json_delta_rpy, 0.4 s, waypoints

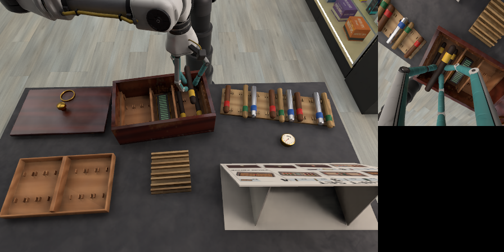R 354 -288 1002, 4 9 -100, -41 -91 -9, 21, tips 0 -18 199, 13 9 199, -14 9 198. Base. Camera 774 -543 1541, -45 27 -85, 54 84 -2

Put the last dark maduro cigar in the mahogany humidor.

{"arm": {"position": {"x": -0.3, "y": -3.1, "z": -50.1}, "rotation": {"roll": -0.2, "pitch": 0.2, "yaw": 0.6}, "grip": 0.03, "thumb": {"thumb_x": 0.0, "thumb_y": 4.0, "thumb_z": -1.1}, "index": {"index_x": -1.8, "index_y": -2.5, "index_z": -0.8}, "middle": {"middle_x": 1.7, "middle_y": -2.4, "middle_z": -0.7}}, "base": {"forward": -0.2, "left": 0.0, "turn_left": 0.0}}
